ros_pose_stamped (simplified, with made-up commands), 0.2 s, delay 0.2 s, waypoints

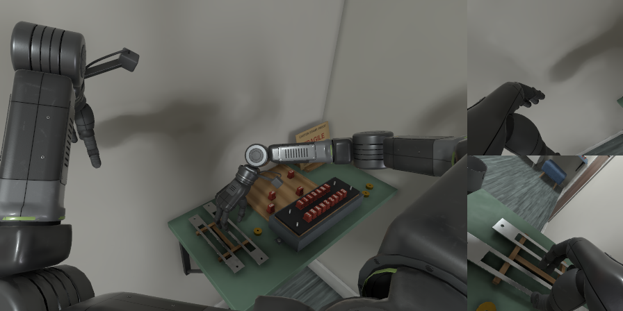R 506 -20 48, -1 2 -100, 0 100 2, 37, tips 15 21 124, 23 72 125, 6 73 125, -10 40 66, -21 39 59. L 555 289 414, 0 0 -100, -100 0 0, 96, tips 15 12 123, 21 -106 124, 4 -106 125, -13 -107 122, -28 -104 102. Base. Camera 18 349 704, 66 -51 -56, -61 -79 0
right_pose: {position: {x: 0.5063, y: -0.0203, z: 0.0478}, orientation: {x: 0.002, y: -1.000, z: -0.012, w: 0.004}}
right_gripper: {position: 0.0368}
right_thumb: {thumb_x: 0.0152, thumb_y: 0.0208, thumb_z: 0.1245}
right_index: {index_x: 0.0234, index_y: 0.0723, index_z: 0.1254}
right_middle: {middle_x: 0.0060, middle_y: 0.0729, middle_z: 0.1250}
right_ring: {ring_x: -0.0101, ring_y: 0.0402, ring_z: 0.0658}
right_little: {little_x: -0.0215, little_y: 0.0388, little_z: 0.0594}
left_pose: {position: {x: 0.5554, y: 0.2886, z: 0.4135}, orientation: {x: 0.707, y: -0.707, z: 0.001, w: 0.000}}
left_gripper: {position: 0.0960}
left_thumb: {thumb_x: 0.0151, thumb_y: 0.0120, thumb_z: 0.1231}
left_index: {index_x: 0.0211, index_y: -0.1057, index_z: 0.1242}
left_middle: {middle_x: 0.0040, middle_y: -0.1062, middle_z: 0.1253}
left_ring: {ring_x: -0.0125, ring_y: -0.1069, ring_z: 0.1215}
left_little: {little_x: -0.0281, little_y: -0.1044, little_z: 0.1022}
base: {forward: 0.0000, left: 0.0000, turn_left: 0.000}

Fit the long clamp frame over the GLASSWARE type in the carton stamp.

right_pose: {position: {x: 0.5063, y: -0.0208, z: 0.0477}, orientation: {x: -0.005, y: -1.000, z: -0.011, w: 0.005}}
right_gripper: {position: 0.0363}
right_thumb: {thumb_x: 0.0158, thumb_y: 0.0207, thumb_z: 0.1244}
right_index: {index_x: 0.0235, index_y: 0.0731, index_z: 0.1254}
right_middle: {middle_x: 0.0061, middle_y: 0.0725, middle_z: 0.1250}
right_ring: {ring_x: -0.0102, ring_y: 0.0402, ring_z: 0.0641}
right_little: {little_x: -0.0205, little_y: 0.0386, little_z: 0.0586}
left_pose: {position: {x: 0.5560, y: 0.2891, z: 0.4131}, orientation: {x: 0.707, y: -0.707, z: 0.000, w: 0.001}}
base: {forward: 0.0000, left: -0.0001, turn_left: 0.000}
